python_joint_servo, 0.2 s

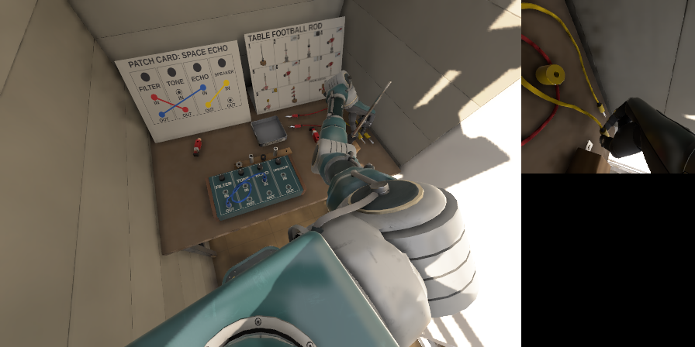R joints 34 27 36 49 -53 -100 40, 336 -627 785, -63 18 -76, -25 -97 -3, 1, tips 15 36 124, 16 60 125, 6 45 63, -10 42 56, -22 42 51. Torso joints 697. Head -30 63. Camera 108 -37 1398, 39 -22 -89, -50 -87 0
arm.servo_j([0.599, 0.477, 0.631, 0.848, -0.919, -1.743, 0.700])
arm.gripper.move(0.001)
arm.move_thumb(0.015, 0.036, 0.124)
arm.move_index(0.016, 0.060, 0.125)
arm.move_middle(0.006, 0.045, 0.063)
arm.move_ring(-0.010, 0.042, 0.056)
arm.move_little(-0.022, 0.042, 0.051)
torso.move(0.697)
head.move(-0.522, 1.098)

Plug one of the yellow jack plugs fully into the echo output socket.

arm.servo_j([0.604, 0.473, 0.616, 0.848, -0.917, -1.725, 0.681])
arm.gripper.move(0.000)
arm.move_thumb(0.017, 0.049, 0.120)
arm.move_index(0.017, 0.047, 0.121)
arm.move_ring(-0.010, 0.043, 0.056)
arm.move_little(-0.021, 0.042, 0.051)
